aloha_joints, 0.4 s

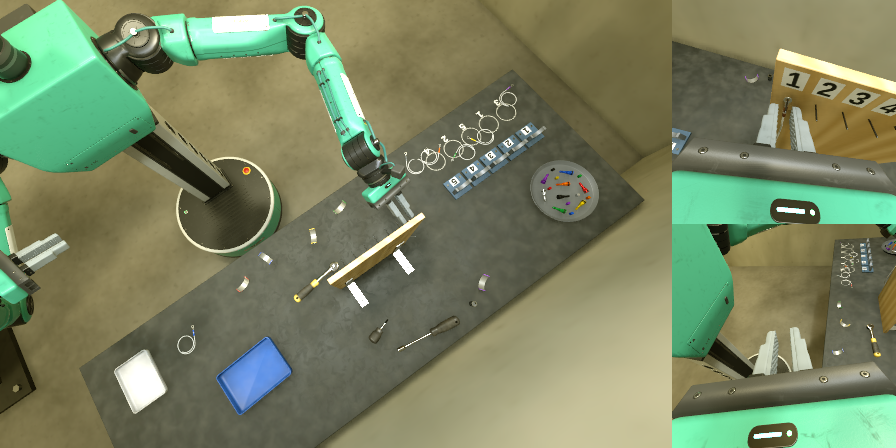R joints 53 35 -16 119 -58 94 -26, 420 -133 550, -27 83 -48, 95 31 0, 16. L joints 68 65 -67 84 52 -40 -144, 780 540 351, 83 8 -56, 11 -99 1, 16. Torso joints 789. Base. Camera 881 322 1183, -22 7 -97, 58 81 -8
[1.182, 1.142, -1.178, 1.459, 0.906, -0.703, -2.510, 0.14, 0.929, 0.616, -0.275, 2.085, -1.009, 1.649, -0.447, 0.15, 0.789, 0.000, 0.000, 0.000]

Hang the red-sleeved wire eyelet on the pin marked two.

[1.174, 1.182, -1.172, 1.516, 0.902, -0.714, -2.488, 0.14, 0.929, 0.616, -0.275, 2.087, -1.009, 1.648, -0.445, 0.15, 0.789, 0.000, 0.000, 0.000]
